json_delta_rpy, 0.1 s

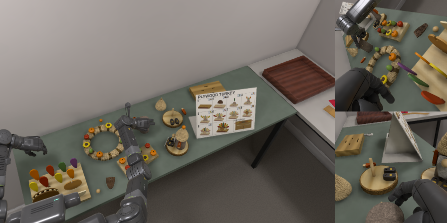R 620 -577 97, 55 -33 -77, -52 -86 0, 78, tips 15 0 125, 23 93 125, 6 93 125, -10 40 66, -21 39 60. L 598 14 187, 17 -4 -98, 23 97 0, 18, tips 15 -24 124, 15 -70 125, 6 -44 74, -10 -40 66, -22 -39 60. Base. Camera -296 -112 1374, 54 -37 -75, -49 -87 7

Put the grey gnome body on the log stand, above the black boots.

{"right": {"position": {"x": 0.0, "y": 0.0, "z": -1.8}}}
